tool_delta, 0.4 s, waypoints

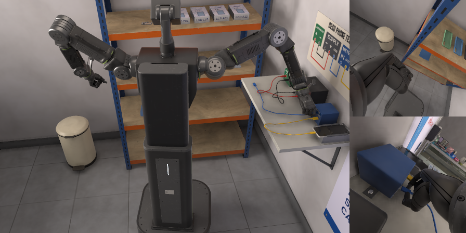R 655 1000 1295, 19 98 1, 17 -3 -99, 1, tips 13 30 89, 16 47 91, 6 38 52, -8 36 47, -18 35 43. L -425 913 1539, 80 57 17, 55 -60 -58, 0, tips 18 -37 68, 15 -40 105, 5 -37 63, -8 -33 56, -19 -32 50. Base. Camera 1026, -2 60 80, 100 4 0

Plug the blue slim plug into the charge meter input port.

R503498500498500512499t505515493i503486491m500500500r500500500l500500500 L500500500500500500500t500500500i500500500m500500500r500500500l500500501 B500500500
